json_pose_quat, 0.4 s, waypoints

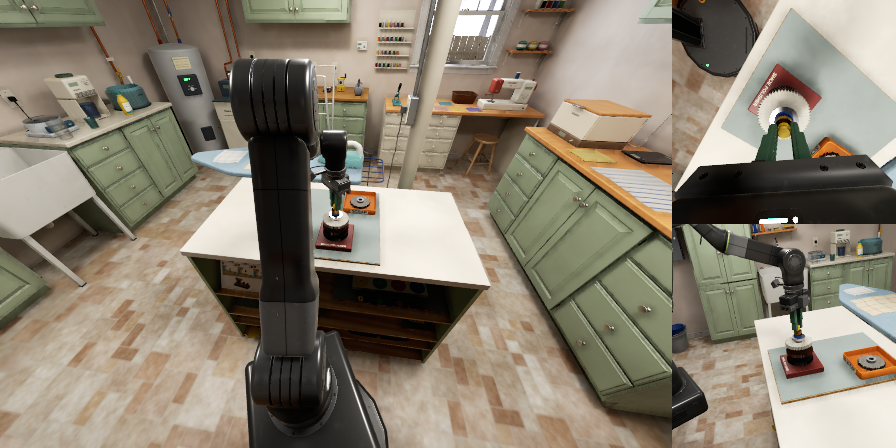R 512 -251 181, 0 0 -100, 98 22 0, 18. Camera -90 -30 669, 70 -26 -67, -35 -94 0
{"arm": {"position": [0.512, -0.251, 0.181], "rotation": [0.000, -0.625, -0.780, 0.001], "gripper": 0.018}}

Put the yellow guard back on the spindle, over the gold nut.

{"arm": {"position": [0.512, -0.251, 0.174], "gripper": 0.000}}
